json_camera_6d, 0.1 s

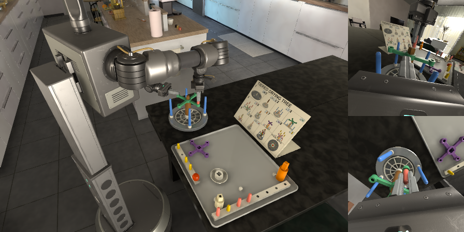R 147 -108 1295, 5 77 63, -2 64 -77, 13. L 24 -152 1405, 88 27 -38, -47 59 -66, 0. Base. Camera 1753, -5 -77 -64
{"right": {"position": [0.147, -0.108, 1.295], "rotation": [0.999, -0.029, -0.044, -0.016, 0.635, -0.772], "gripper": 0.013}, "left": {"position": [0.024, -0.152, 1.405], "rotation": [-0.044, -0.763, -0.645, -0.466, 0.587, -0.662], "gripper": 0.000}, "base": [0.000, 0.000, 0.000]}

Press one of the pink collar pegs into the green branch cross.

{"right": {"position": [0.147, -0.096, 1.305], "rotation": [0.999, -0.026, -0.040, -0.015, 0.635, -0.772], "gripper": 0.000}, "left": {"position": [0.024, -0.145, 1.411], "rotation": [-0.007, -0.754, -0.657, -0.467, 0.584, -0.664], "gripper": 0.000}, "base": [0.000, 0.000, 0.000]}
